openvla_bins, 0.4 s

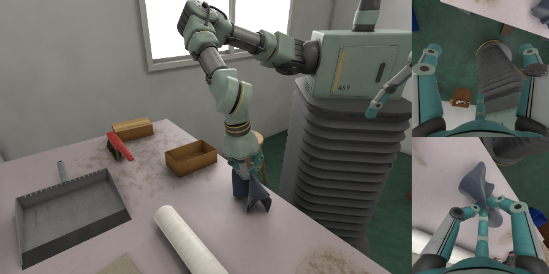R 108 107 647, 20 82 54, 79 19 -58, 5, tips 0 -2 146, 20 9 144, 5 5 145. L 411 -45 453, 3 89 46, -98 -6 17, 142, tips 0 82 147, 71 -41 147, -71 -41 147. Camera 480, -2 -89 -46

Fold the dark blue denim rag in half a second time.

155 116 143 134 113 100 72 128 128 128 128 128 128 128 128 128 128 128 128 128 128 128 255 128 128 128 128 128 128 128 128 128
